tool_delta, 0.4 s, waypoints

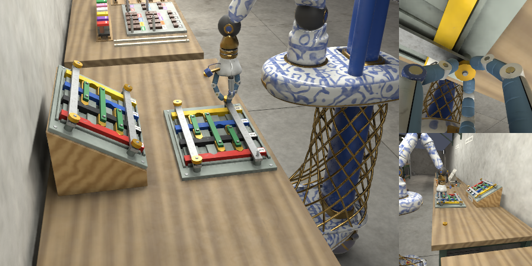R 97 730 1493, 1 100 -1, -18 2 98, 22, tips 0 -19 145, 18 5 146, -13 14 146. Base. Camera 784, 0 51 86, 100 0 0

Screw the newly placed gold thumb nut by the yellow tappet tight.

R500500500500500504485t500515492i469500484m518475484 B500500500
